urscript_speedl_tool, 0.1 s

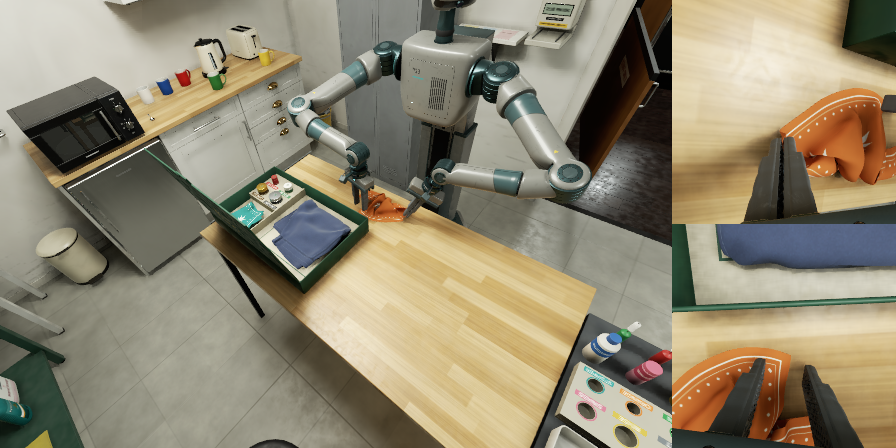R 4 940 957, 0 100 0, -60 -1 80, 42. L 187 935 881, -39 91 16, -83 -43 36, 2. Base. Camera 978, -8 74 67, 99 11 0

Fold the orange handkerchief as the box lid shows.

speedl(in_tool([-0.003, -0.001, 0.059, 0.00, 0.00, 0.00]), a=5) # right
rq_move(172) # right
speedl(in_tool([0.000, 0.000, 0.000, 0.00, 0.00, 0.00]), a=5) # left
rq_move(255) # left
set_base([0.000, 0.000, 0.00])
